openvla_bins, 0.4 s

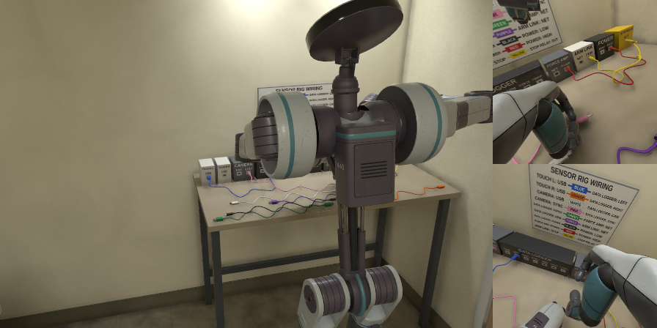R 461 -105 1921, -25 92 30, -15 -35 93, 11, tips 24 36 133, 26 80 135, 9 54 92. L 471 103 1938, 28 89 36, 5 36 -93, 0, tips 24 -45 133, 27 -70 135, 9 -54 82. Base. Camera 817, -2 -93 -36

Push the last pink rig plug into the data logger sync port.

183 122 140 128 128 128 24 128 128 128 128 128 128 128 128 128 105 95 123 122 85 109 1 128 128 128 128 128 128 128 127 127 128 128 128
